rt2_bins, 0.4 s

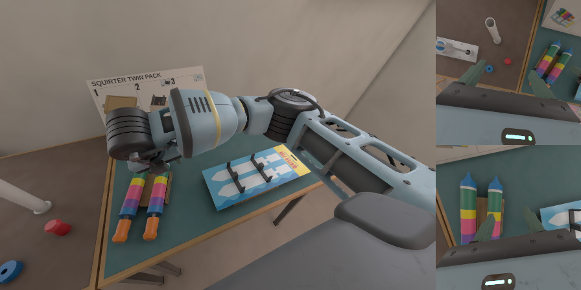R 523 10 108, 38 -12 -92, 0 -99 13, 60. L 464 322 271, 40 8 -91, 1 -100 -8, 93. Base. Head -22 45. Camera 216 -31 463, 65 -27 -71, -38 -93 0

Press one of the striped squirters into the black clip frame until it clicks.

0 123 156 116 147 123 81 116 128 128 128 128 128 128 40 128 128 128 128 128
